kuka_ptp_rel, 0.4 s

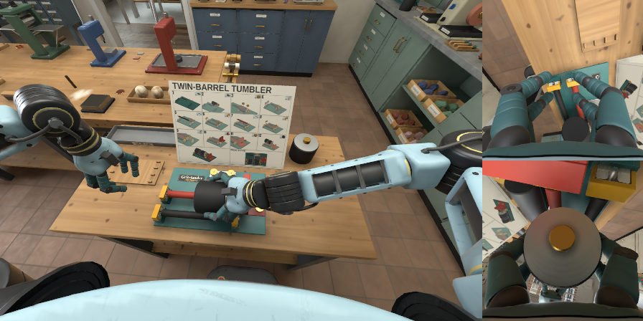R joints 84 32 -108 132 -140 39 114, 321 91 123, 18 71 -68, -97 0 -26, 81, tips 19 -49 132, 19 49 132, -19 48 132, -19 -49 132. L joints 70 94 -67 134 -87 91 25, 333 338 175, 0 0 -100, 96 -27 0, 30, tips 19 23 131, 19 -23 131, -19 -23 131, -19 23 131. Torso joints 771. Base. Camera 126 7 581, 58 4 -81, 8 -100 0

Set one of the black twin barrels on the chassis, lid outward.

R: PTP_REL {A1 -3.48, A2 0.15, A3 -0.52, A4 -1.33, A5 -3.81, A6 -1.16, A7 0.10}
R: GRIP(66.8)
